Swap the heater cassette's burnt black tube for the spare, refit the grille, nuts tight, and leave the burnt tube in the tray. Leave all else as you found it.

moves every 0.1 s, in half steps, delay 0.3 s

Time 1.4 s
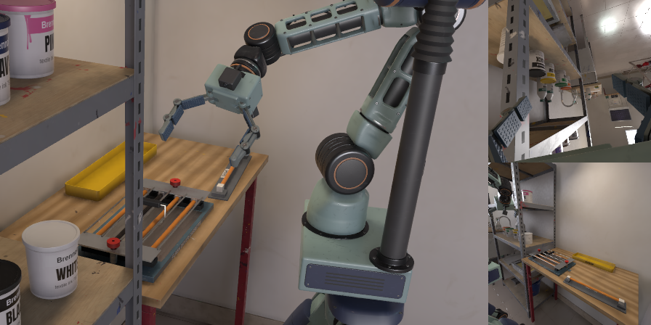C523 R486605516459557429590511457138e600542562

hold
B501498500
B502492500
B504483500
B505476500
B506471500
B507469500
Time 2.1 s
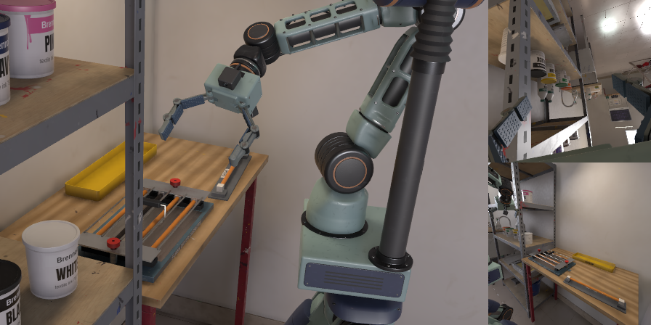C523 R486606517459557429590511457138e600542564

B507469500
B506473500
B505478500
B504486500
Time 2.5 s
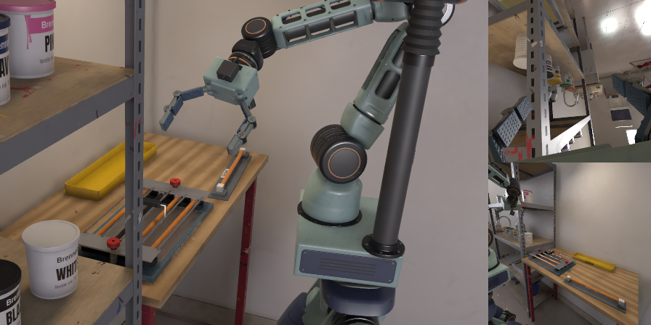C523 R485605531459557429589511457138e598542576

B502494500
hold
hold
hold
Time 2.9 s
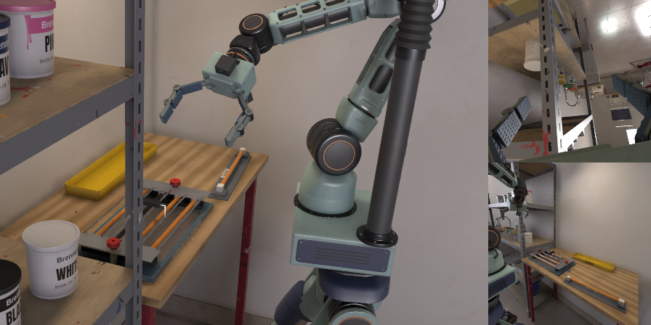C523 R484605540459557429590511457138e597542586

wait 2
R498500501
R494504501500502496500
R488508503499502491500
R481514504502504487500e466486506
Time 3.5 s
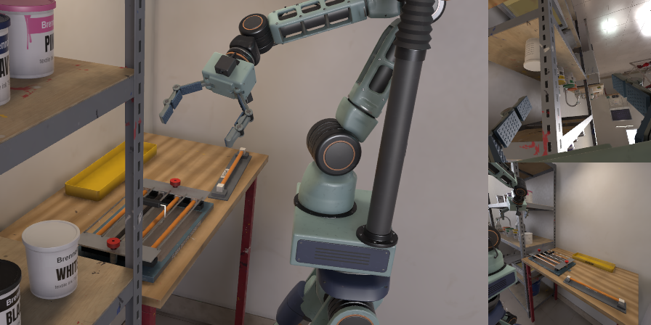C523 R484605539459557429590511457138e597542586

R474520508503506485500e456484507
R468526509502506480500e442482503
R462534510505508476500e430482499
R456542512507510473500e421482495
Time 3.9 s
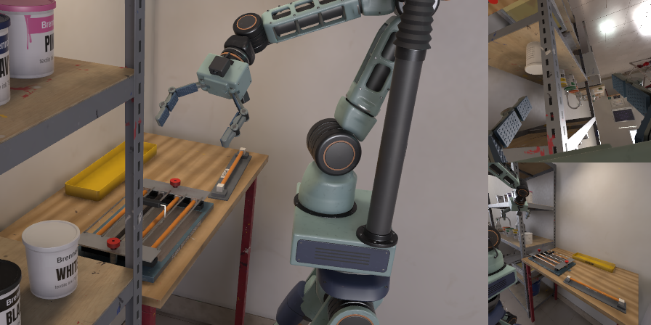C523 R481607540461560430589506455138e593540586

R454548513509512472500e415484489
R451558515513514470500e408488484
R446566515515516470500e404492477
R447574517520516470500
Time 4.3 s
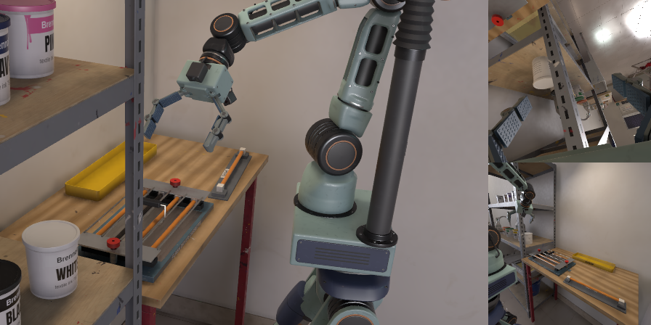C523 R473614542468568434586492450138e578536586

R449578520523516473500
R451578519524518474500
R454578520526518478500e412520451
R455580521527516480500e415526440
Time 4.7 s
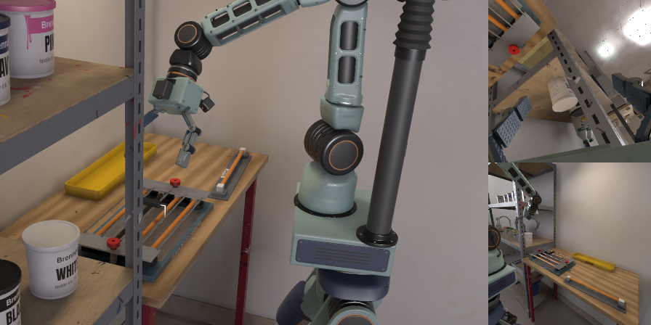C523 R462629546480581445577478440138e555535581

R459576521529516483500e423530443
R461572525529516486500e431532445
R465564520529512490500e443534445
R469558518528510493500e450536446
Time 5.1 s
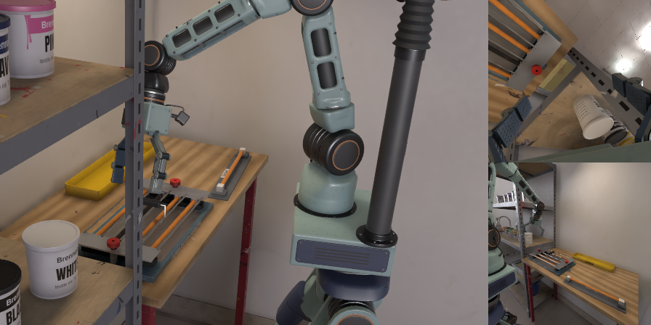C523 R452646550491592463564477427138e535539571

R472550516525510495500
R478542515521508497500
R482532513520506498500
R486524508515504498500
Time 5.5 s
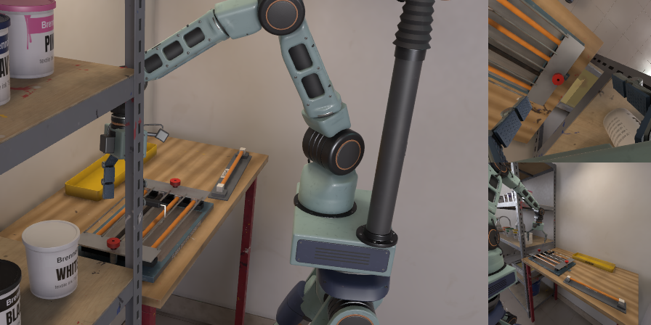C523 R444660555498599484555488417138e521547559

R491514505509502499500
R496508505
hold
hold
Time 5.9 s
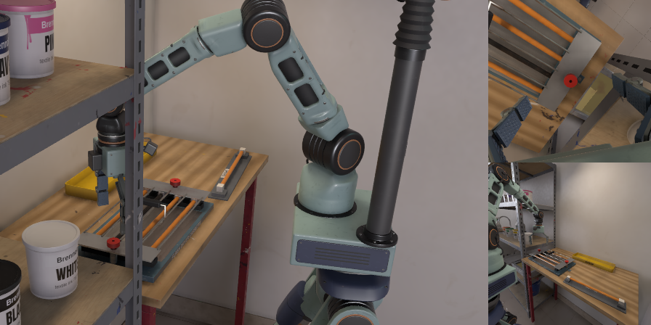C523 R440668557500600498550498414138e514553552

hold
R503514494500502500460
R503530489500502500460
R501534490500500500460
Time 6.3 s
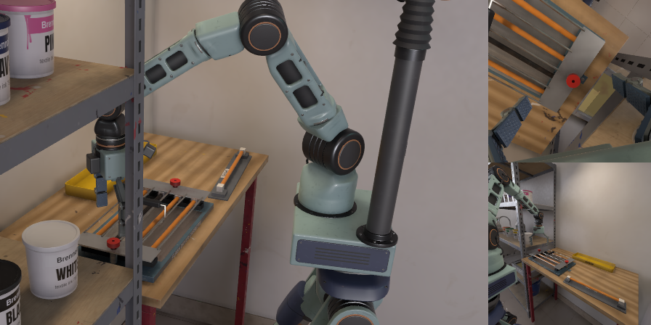C523 R439669558500600500550500413138e514554551

R501530495
R501526497
R500522500
R500512500
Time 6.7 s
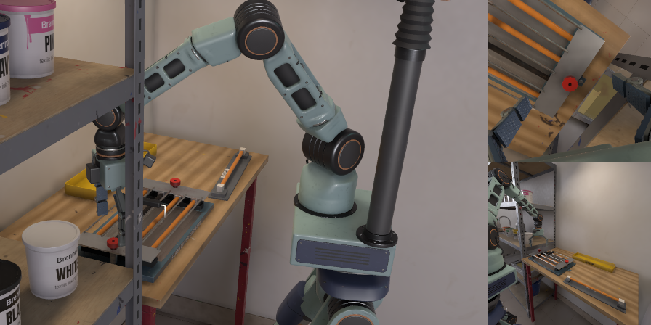C523 R439675556500600500549500413138e512555549

R500504500501500502460
R500500500501500502460
R500500500500500500460
R500500500499500498460
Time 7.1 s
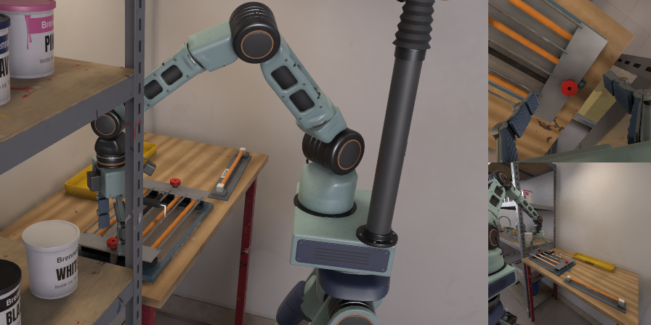C523 R440679556500600500550500413109e510557549

R500500500500500500460
R500500500500500500460
R500500500500500500460
R500500500500500500470
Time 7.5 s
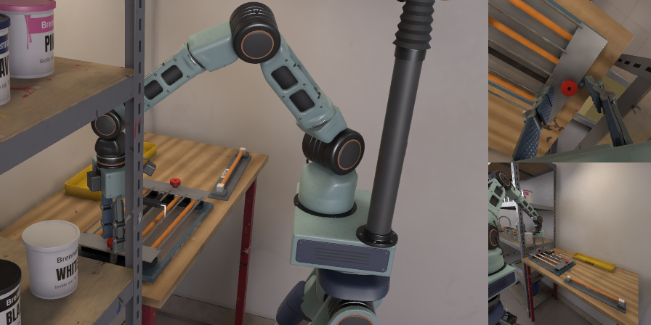C523 R440679556500600500550500413051e510557548

hold
hold
hold
hold
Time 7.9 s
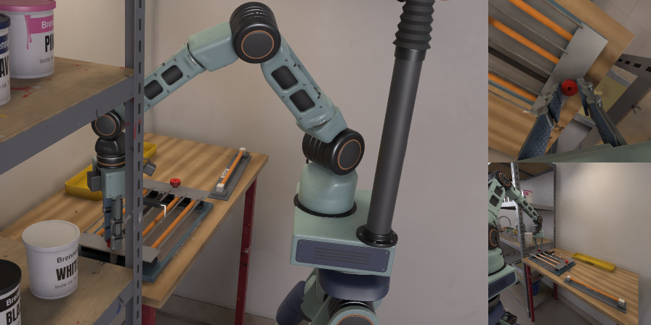C523 R440679556500600500550500413029e510557548

R500500500500456500500
R500500500500412500500
R500500500500396500500
R499500498499394498500
R499500498499394498500
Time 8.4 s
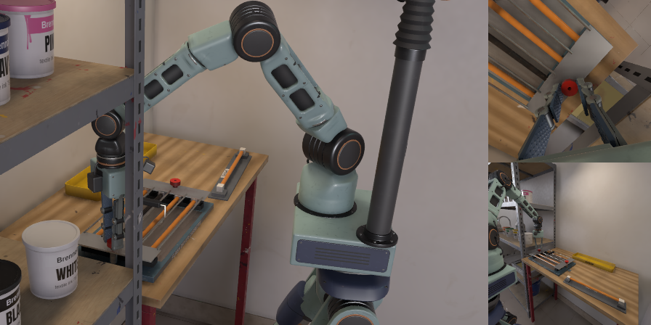C523 R440679556500600500568500427029e510557550

R499500498499396498500
R499500498499394498500
R499500498499392498500
R499500498498392497500
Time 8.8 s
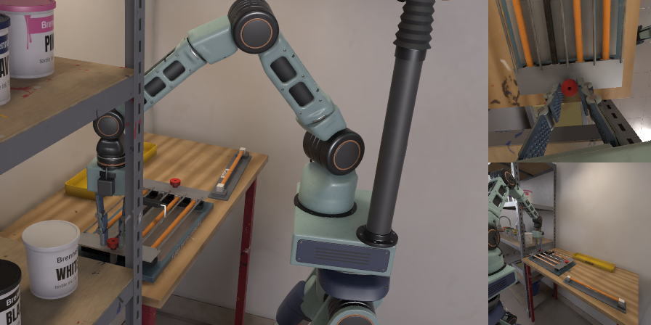C523 R440679556499600501600501497029e509555556

R499500498498394497500
R499500498499394498500
R499498498499394498500
R498498497499394498500
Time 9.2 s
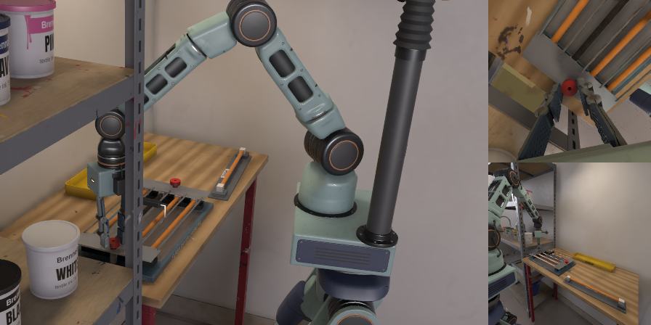C523 R440679556499600500572500570029e508554563

R498498497500396500500
R498498497500394500500
R498498497500394500500
R498498497500394500500
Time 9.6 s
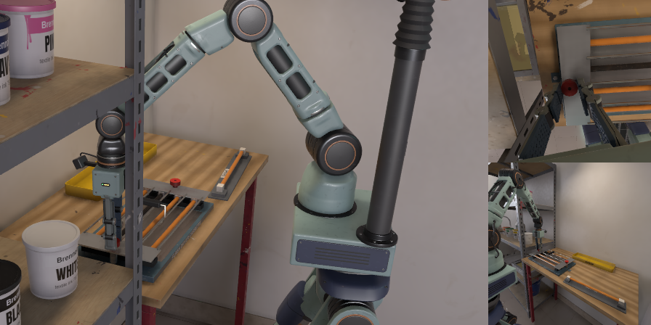C523 R440679556500600500500500600029e506554570

R498498497497394499500
R498498497497394499500
R498498497497394499500
R498498497497392499500
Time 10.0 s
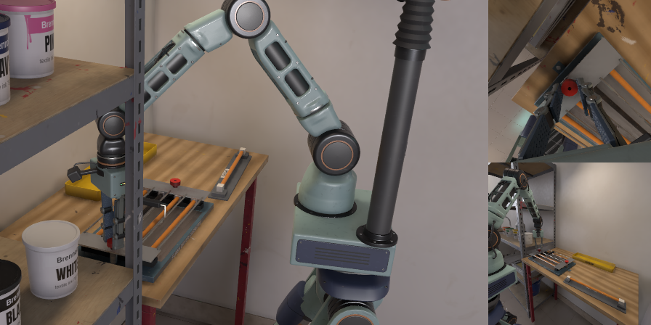C523 R440679557500600501429499570029e505554576

R497498495499394498500
R497498495499394498500
R497498495497394499500
R498498497497396499500
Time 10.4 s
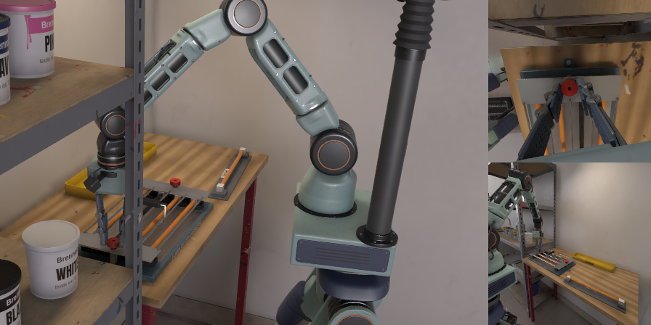C523 R440679557500600501400500498029e504555583

R497498495499394498500
R497498495499394498500
R497496495499400498500
R497496495498438501500
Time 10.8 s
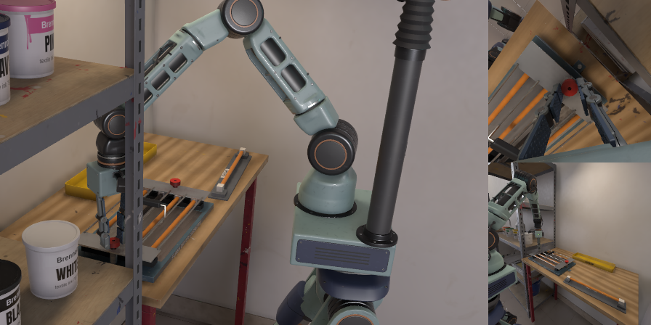C523 R440679557500600501431500427029e502557590

R498496497498480501500
hold
hold
R497496495498494501510
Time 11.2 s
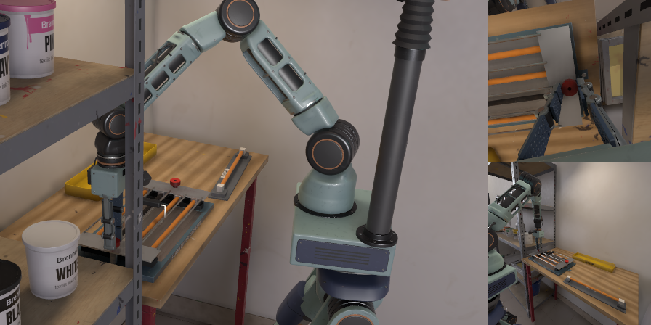C523 R440679557500600501482501402029e501560596

R497496495498496501509
R498498497498538501500
R503502501500586500500
R502500499500608500500
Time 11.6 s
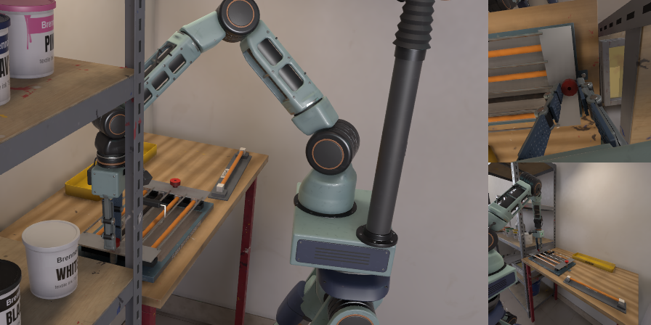C523 R440678556500600500485500401033e500560596

R502500499500610500500
R500500500500612500500
R501502502499610498500
R499500503500610500500
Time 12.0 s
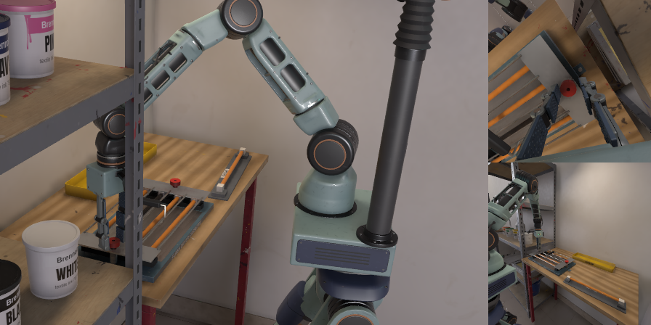C523 R440678556499600500430500428038e502558591

R500500500502610499500
R502500499502612499500
R500500500500612500500
R500500500500610500500
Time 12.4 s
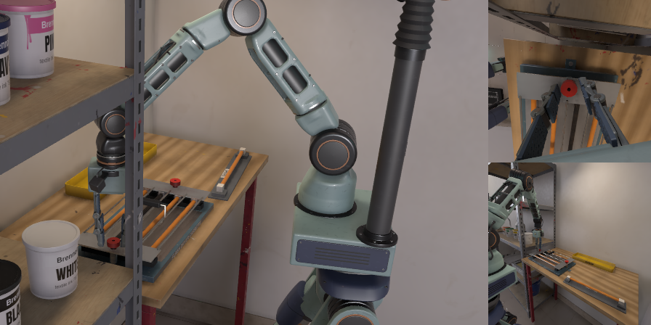C523 R439678556500600500400500503038e504555584

R500500500500610500500
R500500500500612500500
R501500502502610499500
R500500500502612499500
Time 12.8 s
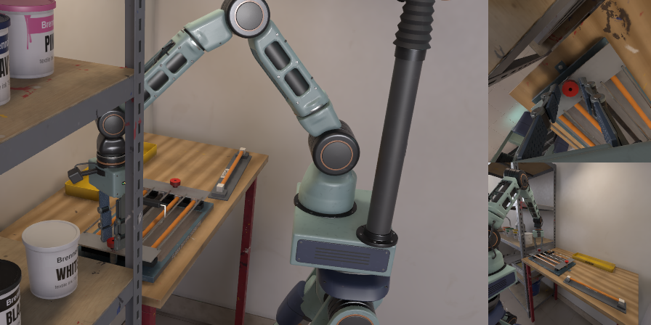C523 R440678556500600500436500576038e505554577

R500500500501610502500
R500500500501612502500
R500500500500610500500
R500502500500610500500
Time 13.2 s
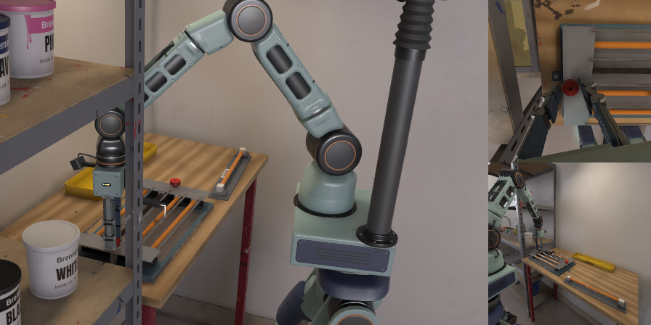C523 R440678556500600500514500599038e506554570

R500500500502608499500
R500500500502612499500
R500500500501610502500
R501500502501610502500
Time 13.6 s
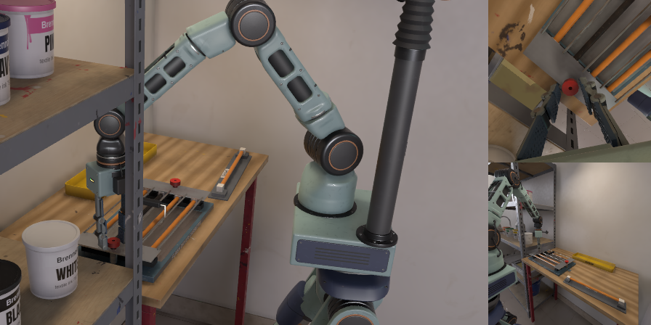C523 R440678556500600500583500556038e508554564

R501500502500610500500
R500502500500612500500
R500500500503610501500
R500500500503608501500
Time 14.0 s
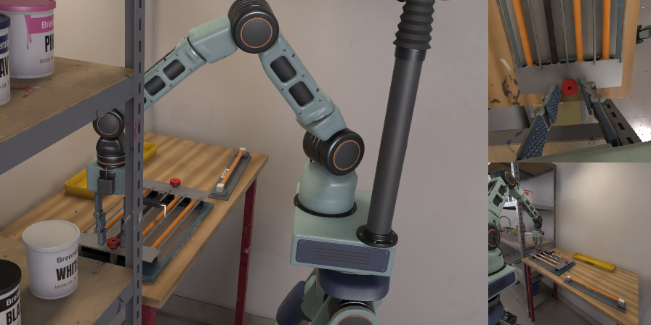C523 R440678556500600500597500477038e509555557

R500500500500606500462
R500500500500570500500
hold
R500500500500466500500
